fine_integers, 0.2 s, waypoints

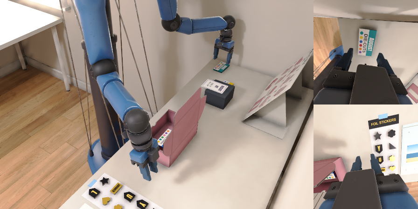R 464 -410 119, 21 0 -98, 0 -100 0, 30. L 325 506 66, -1 0 -100, 99 -13 0, 74. Base. Camera 830 -914 937, -43 64 -64, 83 56 0
46384,-41032,11915,-31235,-14,-3276,2977,32479,50639,6601,-23640,-20683,102,7411,0,0,0

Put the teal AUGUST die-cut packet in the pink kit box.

46366,-41056,11906,-31236,-12,-3276,2977,32747,51952,6571,-23079,-21284,-30,7411,-3,-6,-1
